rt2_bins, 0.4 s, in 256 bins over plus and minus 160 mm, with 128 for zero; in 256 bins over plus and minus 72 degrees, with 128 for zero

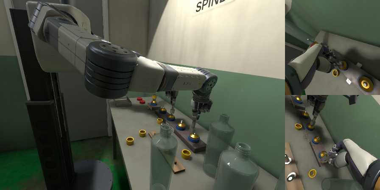R 634 -253 900, 1 2 -100, 67 74 2, 8, tips 15 34 124, 24 56 125, 6 57 125, -10 42 56, -22 41 51. L 630 1 876, 2 -1 -100, -28 -96 0, 5, tips 16 -35 124, 24 -59 125, 6 -50 123, -10 -43 56, -22 -42 51. Base. Camera 304 -748 1166, 15 94 -30, 99 -15 4

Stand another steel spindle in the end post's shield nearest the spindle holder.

0 149 146 136 128 127 158 255 128 128 128 128 128 128 128 128 128 128 128 128 128 128 128 128 128 128 128 128 128 255 128 128 128 128 128 128 128 128 128 128 128 128 128 128 128 128 128 128
